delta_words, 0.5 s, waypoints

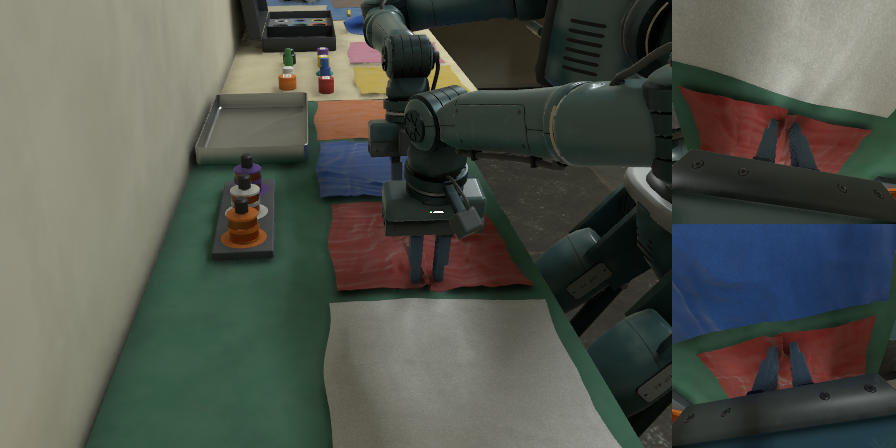R 99 435 939, 1 98 -18, 100 0 4, 17. L 105 435 736, -1 99 17, -100 0 -5, 17. Base. Camera 449, -1 45 89, 100 1 0

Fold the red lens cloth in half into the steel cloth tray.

R down 2 tipaway 0 close 7 L down 1 tipaway 0 close 8 B500500500
